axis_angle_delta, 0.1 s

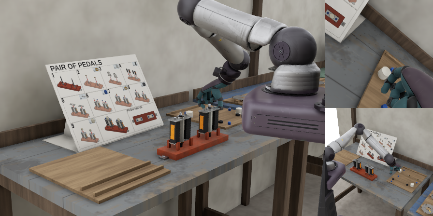R 410 -430 857, 0 2 -100, 95 -31 -1, 26, tips 16 18 107, 16 75 108, 6 43 74, -10 40 66, -21 39 60. Base. Camera -82 1117 1261, 40 -89 -24, -91 -41 1

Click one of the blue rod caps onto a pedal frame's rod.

position: 1.1 -3.7 -1.9; rotation: -0.98 -0.20 -0.03 1.0; gripper: 2.6; thumb: 0.0 0.1 0.0; middle: 0.0 0.0 -0.1; ring: 0.0 0.0 0.0; little: 0.0 0.0 0.0
base: 0.0 0.0 0.0
